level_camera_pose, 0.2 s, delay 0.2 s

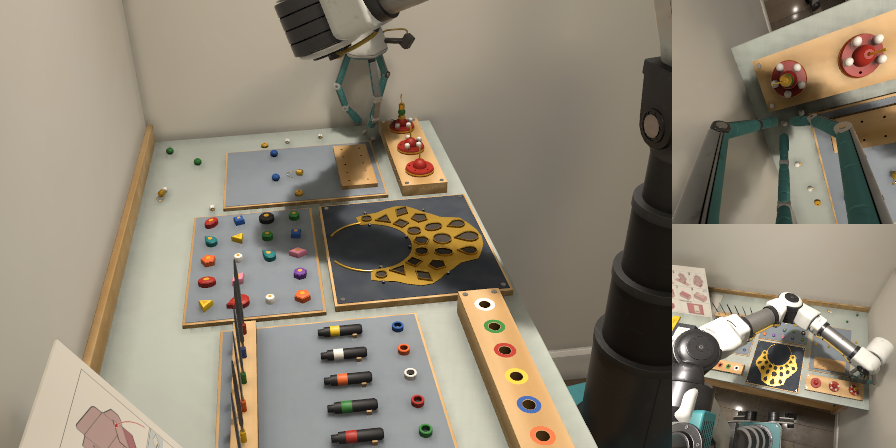R 39 619 1405, 1 99 10, -66 8 -75, 22, tips 0 -17 200, 15 9 199, -15 9 200. Base. Camera 658, -2 53 85, 100 4 0
R510655601501599510434508425022t500500500i500500500m500500500 B500500500

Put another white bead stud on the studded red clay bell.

R509660604501599510434508425022
